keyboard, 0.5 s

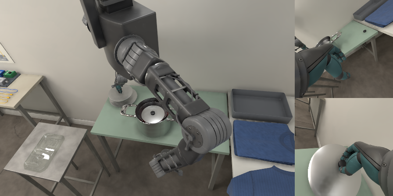R -345 1063 1156, 0 100 0, -50 0 87, 23, tips 15 28 124, 24 66 125, 6 66 125, -10 42 56. L 11 953 448, 0 100 -2, -25 -2 -97, 47, tips 15 -16 124, 24 -78 125, 7 -78 125, -10 -41 66. Base. Camera 1171, -8 71 70, 99 11 0

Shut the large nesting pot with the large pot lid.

R> a21 r95 s97 i1 q41 l1 x15 L> x1
